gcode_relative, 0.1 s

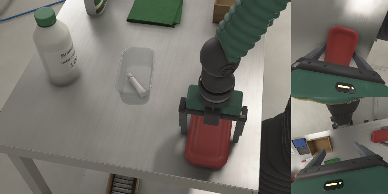R 368 -97 240, 0 0 -100, 0 100 0, 110. L 428 240 17, 0 -6 -100, -100 4 0, 110. Base. Camera 442 741 748, 16 -62 -77, -98 -19 -6

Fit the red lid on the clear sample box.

T2 G91 G1 X-0.4 Y0.6 Z0.1 A-0.2 B0.2 C0.0 S105.0
